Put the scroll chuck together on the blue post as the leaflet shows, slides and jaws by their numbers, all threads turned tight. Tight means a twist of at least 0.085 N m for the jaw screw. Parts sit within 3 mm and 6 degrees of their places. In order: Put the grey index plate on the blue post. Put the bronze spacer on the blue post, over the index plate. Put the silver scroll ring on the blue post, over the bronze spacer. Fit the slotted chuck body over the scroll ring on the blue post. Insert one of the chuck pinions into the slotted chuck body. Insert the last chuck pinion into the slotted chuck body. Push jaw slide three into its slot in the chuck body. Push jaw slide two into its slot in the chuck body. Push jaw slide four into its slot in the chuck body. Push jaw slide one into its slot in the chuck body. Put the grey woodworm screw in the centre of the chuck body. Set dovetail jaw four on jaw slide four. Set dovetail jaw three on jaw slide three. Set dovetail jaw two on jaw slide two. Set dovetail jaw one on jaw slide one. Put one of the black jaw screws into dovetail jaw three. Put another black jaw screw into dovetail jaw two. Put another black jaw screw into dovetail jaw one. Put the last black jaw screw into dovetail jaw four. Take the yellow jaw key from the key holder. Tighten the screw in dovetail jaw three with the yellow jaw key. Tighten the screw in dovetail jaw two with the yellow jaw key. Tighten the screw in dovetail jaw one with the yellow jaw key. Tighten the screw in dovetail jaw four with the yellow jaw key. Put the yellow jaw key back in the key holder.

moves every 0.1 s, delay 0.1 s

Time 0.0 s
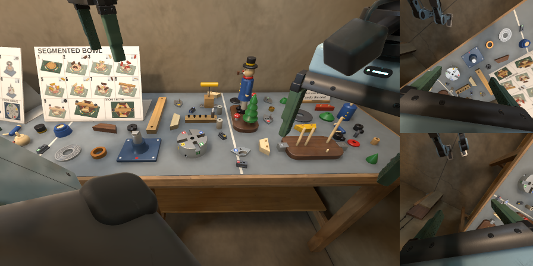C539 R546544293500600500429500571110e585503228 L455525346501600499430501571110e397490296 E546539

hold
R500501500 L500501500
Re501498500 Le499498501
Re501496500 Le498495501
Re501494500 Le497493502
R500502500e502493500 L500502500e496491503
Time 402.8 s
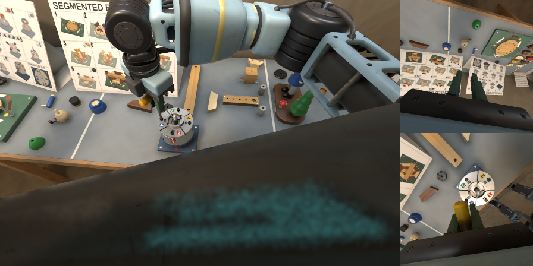C561 R475595323500600500563500422017e551547327 L383558312485582556402480503021e362526210 E485560

R501500499500555500500
R501500499500555500500e499501500
R500500500499555499500
R500500500499554499500
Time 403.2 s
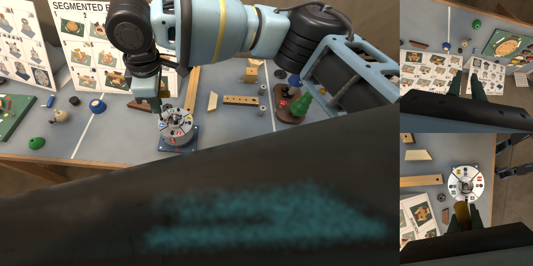C561 R475595323500600500476500403017e551548327 L383558312485582556402480503021e362526210 E485560

R500500499500554500500
R500500499500555500500e500501500
R500500499500555500500
R500500499500555500500
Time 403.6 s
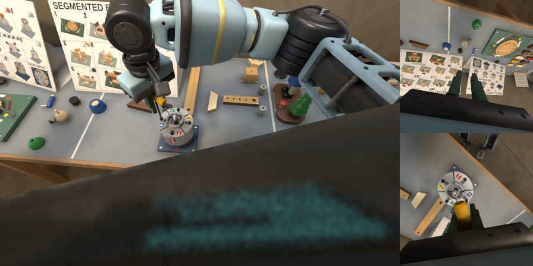C561 R475595323500600500418500443017e551549326 L383558312485582556402480503021e362526209 E485560

R500500499500554500500
R500500500499554500500e499503499
R500500500499555500500
R500500500500555500500
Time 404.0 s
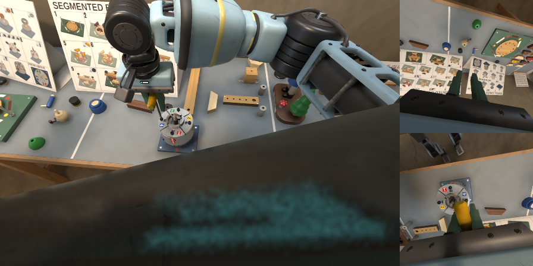C561 R474595323500600500402500520017e550551326 L383558312485581556402480503021e362526210 E485560

R500500500500555500500
R500499500500551500500e499502500
R499497500500532499500
R500494500500508500500
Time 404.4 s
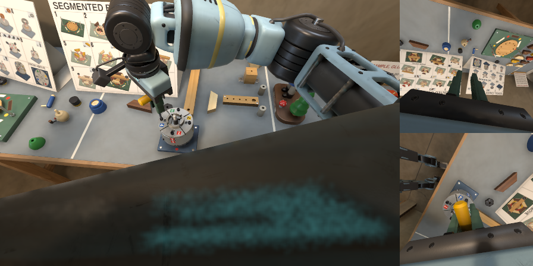C561 R474595323500600500443500582017e550552326 L383558312485582556402480503021e362526210 E485560

R499494500500479500500
R500498500500457500500
R500501500500447500500
R500500500500445500500e502494501
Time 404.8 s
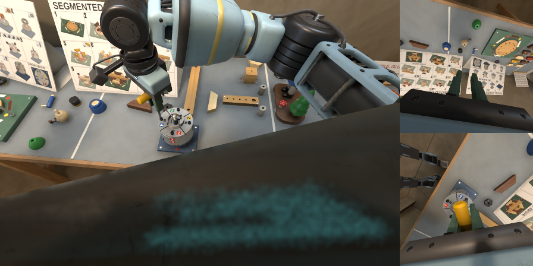C560 R474593323501600500416500554017e550551326 L383558312485581556402480503021e362526210 E485560

R501500500500445500500
R501500500499446500500
R501500500499446500500
R500499500500445500500e501495501
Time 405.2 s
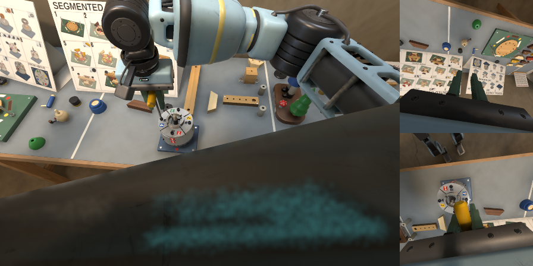C561 R474594323500600499403500476017e550550326 L383558312485582556402480503021e362526210 E485560

R500500501500445500500
R500500501500445500500
R500500500500445500500
R500500500500446500500e501495500
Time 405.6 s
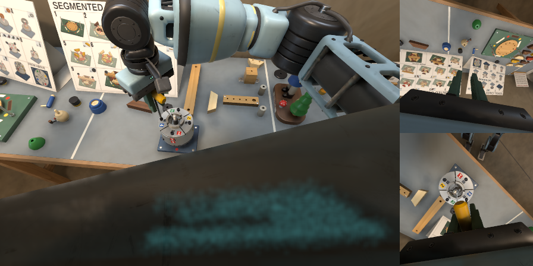C561 R475593323501600500461500408017e550548326 L383558312485582556402480503021e362526209 E485560

R500500500500446500500
R500499501500445500500
R499500500500445500500
R499500500500445500500
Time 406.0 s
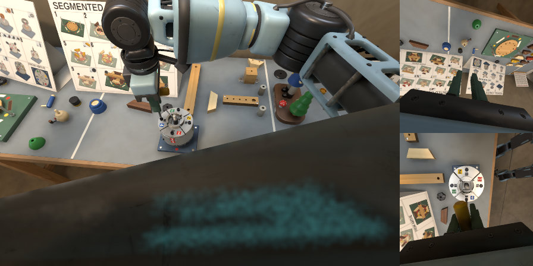C561 R474593323501600500531499405017e550547327 L383558312485582556402480503021e362526210 E485560

R499500500500445500500e501495501
R500500500500445501500
R500499500500446500500
R500499500500446500500
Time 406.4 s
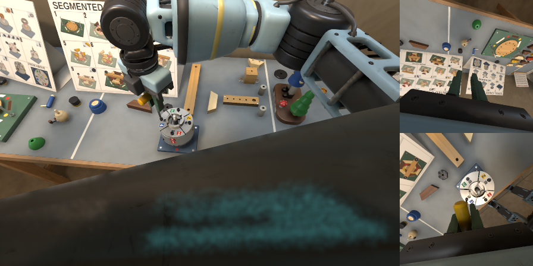C561 R474593323500600500591500458017e550546327 L383558312485582556402480503021e362526209 E485560

R500500500500445500500
R500501500500445500500e501497500
R500500500500445500500
R500499500500445500500
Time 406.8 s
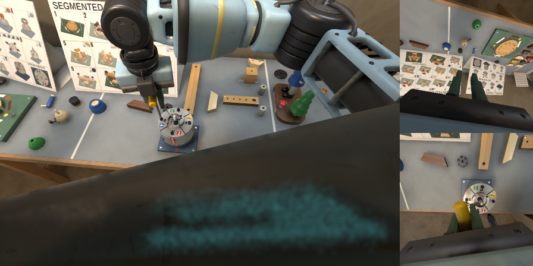C561 R474593323501600500593499538017e550545327 L383558312485581556402480503021e362526209 E485560

R499500500499445500500
R499500499500449500500e500497500
R500502500500468500500
R500504500
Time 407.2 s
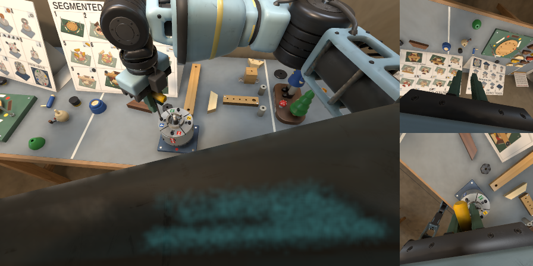C561 R474594323501600500539500592017e550544327 L383558312485581556402480503021e362526210 E485560

R501505500
R501503500500500500500
hold
hold
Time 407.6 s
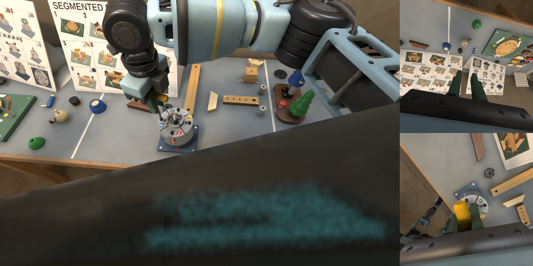C561 R474595323501600500538500593017e551545327 L383558312485582556402480503021e362526210 E485560

R501501500500523500500
R501501500500545500500
R501501500500554500500
R500501500500555499500e499500500
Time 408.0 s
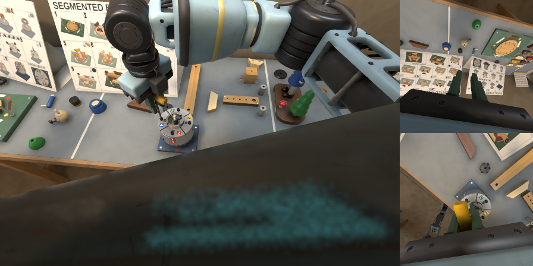C561 R474595323500600500573500569017e551547327 L383558312485582556402480503021e362526210 E485560

R500501500500555499500
R500501500500554499500
R501500500500554500500
R501500500500555500500e501501500
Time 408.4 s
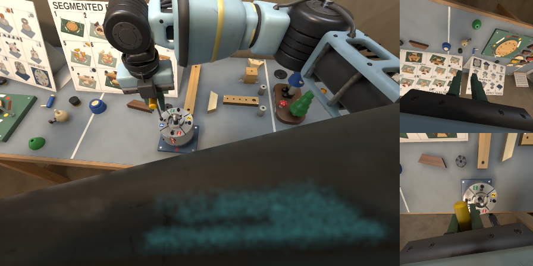C561 R474595323501600500600499494017e551547327 L383558312485582556402480503021e362526210 E485560

R501500500500555500500
R501500500500555500500
R500500500500555499500
R500500500500555499500e499501500
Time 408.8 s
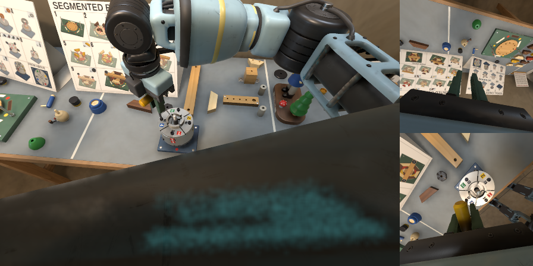C561 R475595323500600500563500422017e551548327 L383558312485582556402480503021e362526210 E485560

R501500499500555500500
R501500499500554500500
R501500500499554500500
R501500500499555500500e499501499
